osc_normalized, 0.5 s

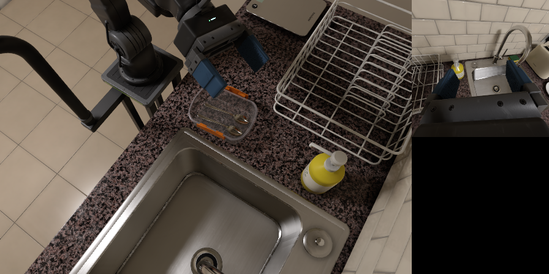R 377 -84 372, 91 -29 -28, -20 -93 31, 94. Camera 509 -342 788, -25 30 -92, 83 56 -4

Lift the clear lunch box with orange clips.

[0.006, 0.075, -0.140, 0.103, 0.046, -0.064, -0.68]
